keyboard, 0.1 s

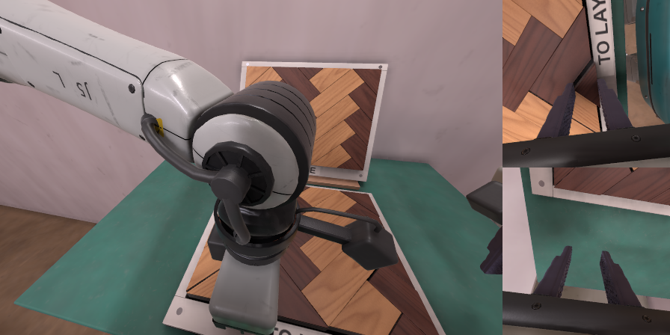R 350 261 79, 34 94 -7, 19 0 98, 45. L 4 308 91, 0 100 0, -18 0 -98, 36. Base. Camera 374, 0 60 80, 100 0 0

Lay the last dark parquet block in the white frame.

L> d1 f5 w1 x36
